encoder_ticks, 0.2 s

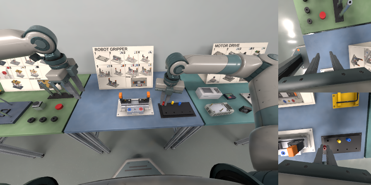R joints 91 42 -88 131 91 -92 102, 456 -170 70, 1 0 -100, -24 -97 0, 13. L joints 114 57 -102 124 105 -89 -26, 482 290 157, 0 0 -100, 100 -3 0, 43. Torso joints 649. Base. Camera 134 -5 523, 67 -4 -74, -6 -100 0
3078,2531,1050,3537,3088,1003,3211,13,3341,2701,886,3463,3237,1030,1751,43,649,0,0,2048

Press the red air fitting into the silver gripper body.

3110,2438,1062,3568,3132,1002,3282,0,3345,2701,888,3460,3242,1026,1750,43,646,0,0,2048
